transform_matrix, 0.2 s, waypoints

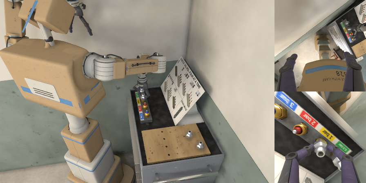R 378 -296 64, 0 0 -100, 36 93 0, 29, tips 0 -22 145, 0 23 146. L 296 60 535, 0 0 -100, 0 -100 0, 126, tips 0 75 146, 0 -74 147. Base. Camera -552 -729 941, 69 36 -63, 42 -91 -6
right matrix: -0.935 0.355 0.001 0.378 0.355 0.935 -0.004 -0.296 -0.003 -0.004 -1.000 0.064; gripper: 0.029; thumb: 0.000 -0.022 0.145; index: 0.000 0.023 0.146
left matrix: 1.000 0.000 -0.002 0.296 0.000 -1.000 0.002 0.060 -0.002 -0.002 -1.000 0.535; gripper: 0.126; thumb: 0.000 0.075 0.146; index: 0.000 -0.074 0.147
base: 0.000 0.000 0.000

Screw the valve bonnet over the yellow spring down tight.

right matrix: -0.645 0.764 -0.002 0.378 0.764 0.645 -0.003 -0.295 -0.001 -0.004 -1.000 0.064; gripper: 0.014; thumb: 0.000 0.005 0.132; index: 0.000 -0.017 0.125
left matrix: 1.000 0.000 -0.001 0.296 0.000 -1.000 0.000 0.060 -0.001 0.000 -1.000 0.535
